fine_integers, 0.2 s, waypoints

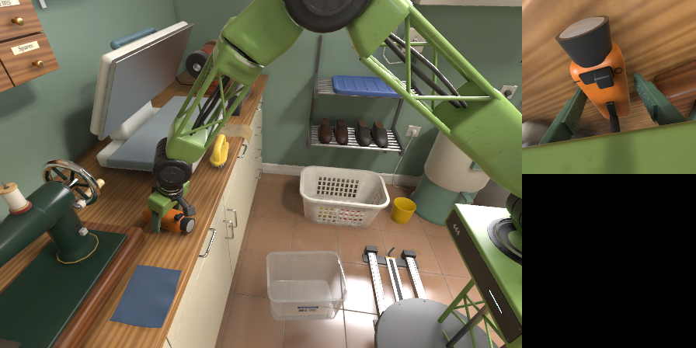R 997 -3 878, 32 -9 -94, 26 97 0, 80. Base. Camera 637 514 1473, 12 -79 -61, -99 -15 0
99728,-320,87849,3708,27766,-608,7981,0,0,0

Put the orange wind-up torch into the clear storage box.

99728,-319,87793,3703,27768,-610,3981,-1,0,0
